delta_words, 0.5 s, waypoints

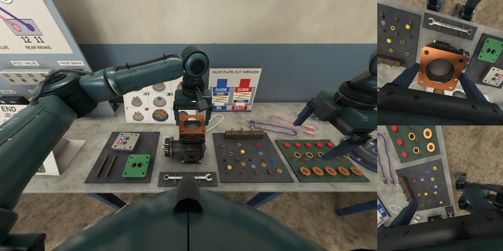R 348 277 223, 0 100 0, 1 0 -100, 110. L 13 323 333, 0 100 0, -100 0 -1, 96. Base. Head 0 46. Camera 1324, 0 72 70, 100 0 0

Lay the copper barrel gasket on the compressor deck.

R right 0 tipaway 0 L left 1 down 8 close 3 B500500500 E499499
